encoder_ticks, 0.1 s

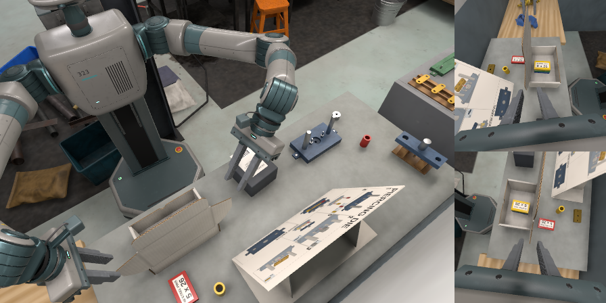R joints 95 26 -67 59 -85 106 -56, 748 -190 228, -2 27 -96, 100 6 0, 36. L joints 93 41 -73 82 -70 82 -34, 708 176 224, 11 -55 -83, -98 -22 1, 36. Torso joints 645. Base. Camera 1036 -3 905, -51 25 -82, 51 86 -5
3130,2340,1290,2717,1076,3251,1406,36,3109,2518,1222,2978,1248,2980,1659,36,645,0,0,2048

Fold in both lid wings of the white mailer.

3130,2340,1290,2718,1076,3251,1407,36,3084,2481,1232,2884,1271,3015,1511,36,645,0,0,2048
